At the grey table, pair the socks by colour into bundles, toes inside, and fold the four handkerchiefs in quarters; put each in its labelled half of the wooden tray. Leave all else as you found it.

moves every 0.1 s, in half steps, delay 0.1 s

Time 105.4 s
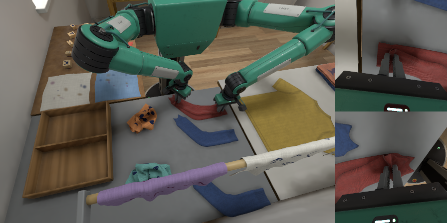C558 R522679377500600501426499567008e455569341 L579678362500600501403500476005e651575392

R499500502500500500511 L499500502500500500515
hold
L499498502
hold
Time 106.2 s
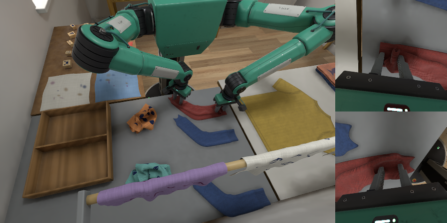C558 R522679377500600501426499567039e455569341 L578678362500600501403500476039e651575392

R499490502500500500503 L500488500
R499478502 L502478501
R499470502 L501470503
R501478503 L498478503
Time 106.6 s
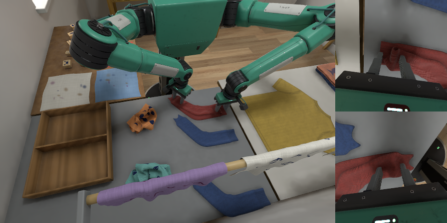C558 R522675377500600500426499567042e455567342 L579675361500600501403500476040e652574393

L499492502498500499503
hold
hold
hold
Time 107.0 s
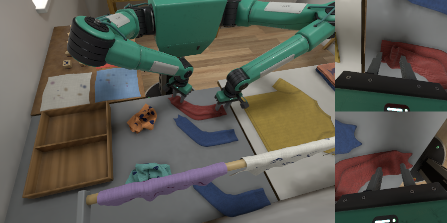C558 R522674377500600500426500567042e454565343 L579673362500600500403500476043e652573394

hold
R499496502 L499494502
R499486502e500486500 L499484502e498486499
R499470502e500472500 L499470502e499472497
R499458502e498462499 L499458502e501464498
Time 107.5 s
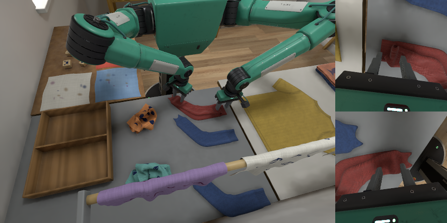C558 R522671377500600501426499567042e454564343 L579671361500600500403500476043e652571394

R499450502e494456501 L499450502e502458501
R499450502e496456502 L499450502e502456501
R499458502e498462499 L499458502e500462500
R499460502e498464499 L499462502e501464498
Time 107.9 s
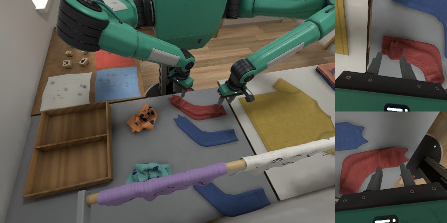C558 R522661377500600500426499567042e453554343 L579660362500600500403500476043e652562395

R499458502e498462499 L501458503e500462500
R501458503e498460499 L501456503e500460500
R501460503e501464498 L499460502e500462500
R499462502e498464499 L499462502e499464497
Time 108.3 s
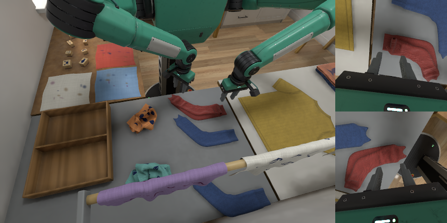C558 R522652377500600500426499567042e453545343 L579651362500600500403500476043e652553395

R500462500e498464499 L499462502e501464498
R499466502e501466498 L499466502e499466497
R499476502e506474495 L498476503e499474494
Le499488494
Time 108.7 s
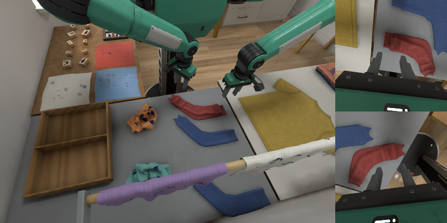C558 R522644377500600500426499567042e453536343 L579644362500600500403500476043e652544394

hold
L500498500
hold
hold
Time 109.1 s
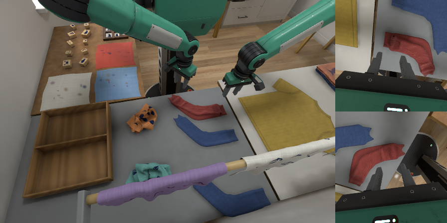C558 R522644377500600500426499567042e454535343 L579643361500600500403500476043e652543394

R498504503499484502506 L505498503500496500503
R497512505495468504511 L511498505502492501505
R498516503495464504500 L514498505502490501500
R498514503495464504506 L514498505500488500500
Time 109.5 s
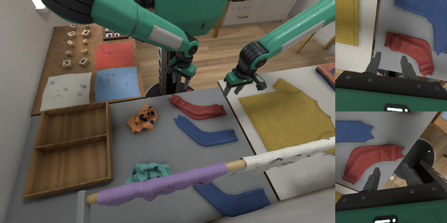C558 R521646377498600498416499555053e456535342 L580643362500600501404500472048e653543395

R496514502493466503500e523500499 L513498506502488501500
R495514504493466503505 L513498506502488501505
R495514504493468503500 L514498505503486499500
R495514504493468503504 L515498506504486501503
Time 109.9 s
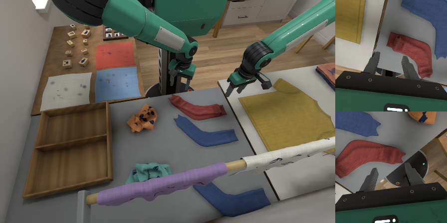C558 R521649378497600493405499531064e461536342 L583643363499600502407500463053e656543398

R495516504494468501500 L515500506503486502500
R496516502494470501505 L515500506503486502500e512502511
R496514502493472500500e506520492 L515498506504484501500e508500510
R496514502493472500503e494534488 L517498504504484501505e511502512
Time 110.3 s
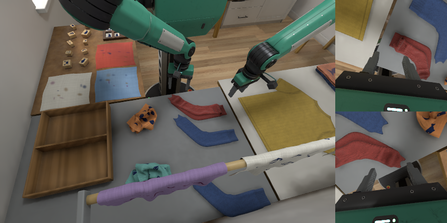C558 R520653378499599488400499507073e465537341 L587643364497600505412500453056e659544400

R495516504493472500500e492532490 L515500506505484503500e515508513
R496514502493474500504e494532491 L515498506505482503503e520520516
R498514503493474500500e494528491 L517498507505482503500e522522518
R498514503494476498500e488532492 L518498505505482503503
